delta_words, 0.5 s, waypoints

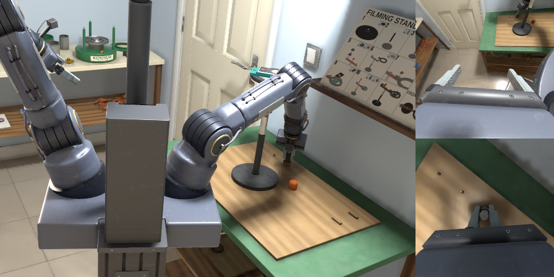R 415 882 1714, 10 93 36, 96 0 -27, 19. L -390 524 1466, 54 64 55, 57 20 -80, 110. Base. Camera 1717, 4 44 90, 99 -10 0

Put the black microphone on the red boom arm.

R left 3 up 62 near 58 tipaway 1 cw 6 tipright 1 close 18 L right 0 tipaway 0 B500500500
